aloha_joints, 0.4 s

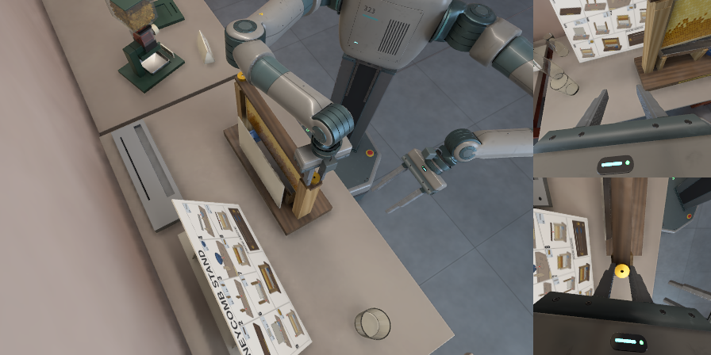R joints 101 13 -87 76 -81 98 -162, 669 -17 341, 0 0 -100, -71 70 0, 32. L joints 94 62 -104 130 -123 44 38, 599 195 238, 54 -45 -72, -67 -74 -4, 66. Torso joints 800. Base. Camera 1086 12 1178, -39 -16 -91, -40 91 1
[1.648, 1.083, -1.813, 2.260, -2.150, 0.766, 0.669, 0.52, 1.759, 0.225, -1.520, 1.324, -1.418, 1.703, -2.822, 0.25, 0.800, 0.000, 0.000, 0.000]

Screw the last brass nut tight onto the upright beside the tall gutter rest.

[1.648, 1.083, -1.813, 2.261, -2.151, 0.766, 0.669, 0.52, 1.764, 0.226, -1.530, 1.323, -1.411, 1.698, -2.630, 0.18, 0.800, 0.000, 0.000, 0.000]
